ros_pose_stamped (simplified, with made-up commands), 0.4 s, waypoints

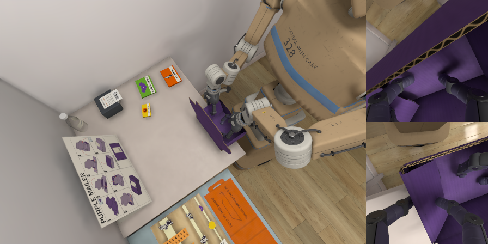R 385 -83 49, 11 17 -98, 15 97 19, 31, tips 0 -26 145, 0 22 145. L 369 27 19, 40 -20 -90, 44 90 0, 40, tips 0 28 146, 0 -29 147. Base. Camera 603 254 971, -7 -34 -94, -92 39 -7
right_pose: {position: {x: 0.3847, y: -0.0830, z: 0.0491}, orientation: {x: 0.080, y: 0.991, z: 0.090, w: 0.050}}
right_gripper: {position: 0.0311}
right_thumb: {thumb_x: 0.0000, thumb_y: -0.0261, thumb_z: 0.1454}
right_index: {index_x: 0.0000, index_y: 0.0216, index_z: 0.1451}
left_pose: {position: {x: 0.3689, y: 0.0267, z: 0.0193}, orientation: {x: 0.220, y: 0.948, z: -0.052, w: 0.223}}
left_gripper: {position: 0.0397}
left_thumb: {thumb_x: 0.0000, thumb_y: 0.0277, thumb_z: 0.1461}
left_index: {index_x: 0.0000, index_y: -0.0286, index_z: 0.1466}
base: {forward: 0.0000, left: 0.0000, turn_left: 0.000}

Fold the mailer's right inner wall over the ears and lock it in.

right_pose: {position: {x: 0.3861, y: -0.0841, z: 0.0432}, orientation: {x: 0.038, y: 0.997, z: 0.062, w: 0.011}}
right_gripper: {position: 0.0129}
right_thumb: {thumb_x: 0.0000, thumb_y: -0.0211, thumb_z: 0.1444}
right_index: {index_x: 0.0000, index_y: 0.0165, index_z: 0.1441}
left_pose: {position: {x: 0.3670, y: 0.0267, z: 0.0102}, orientation: {x: 0.220, y: 0.950, z: -0.049, w: 0.216}}
left_gripper: {position: 0.0627}
left_thumb: {thumb_x: 0.0000, thumb_y: 0.0338, thumb_z: 0.1469}
left_index: {index_x: 0.0000, index_y: -0.0458, index_z: 0.1494}
base: {forward: 0.0004, left: -0.0009, turn_left: 0.000}
